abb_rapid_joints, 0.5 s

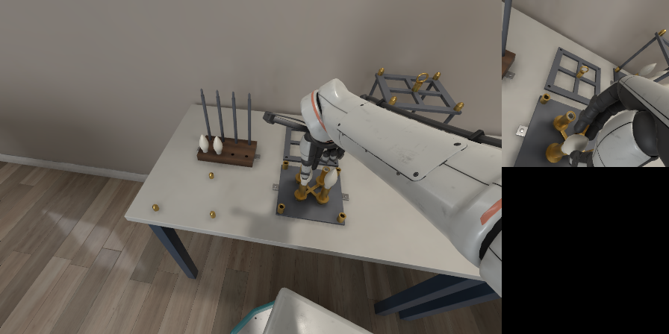R joints -36 -12 122 -40 55 35, 462 232 992, -10 -1 -100, 100 0 -10, 27, tips 22 42 177, 34 90 178, 9 91 178, -14 57 93, -31 56 83. Torso joints 424. Base. Head 27 49. Camera 10 192 1487, 58 29 -76, 45 -89 0
MoveAbsJ [-36.0,-12.0,122.1,-40.1,54.8,35.2], vmax, fine, tool0;
g_MoveTo 27.0;
Set_thumb [21.5,42.3,176.9];
Set_index [34.2,90.5,178.1];
Set_middle [9.2,90.8,178.2];
Set_ring [-13.8,57.0,93.1];
Set_little [-30.6,56.5,83.4];
Set_torso [424.4];
Set_base [0.0,0.0,0.0];
Set_head [26.6,49.3];

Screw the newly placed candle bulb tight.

MoveAbsJ [-26.1,-13.5,123.4,-7.5,44.5,-19.0], vmax, fine, tool0;
Set_thumb [21.2,42.7,176.8];
Set_index [34.2,89.7,178.0];
Set_middle [9.3,90.7,178.2];
Set_ring [-13.8,57.1,93.3];
Set_little [-29.7,55.6,84.0];
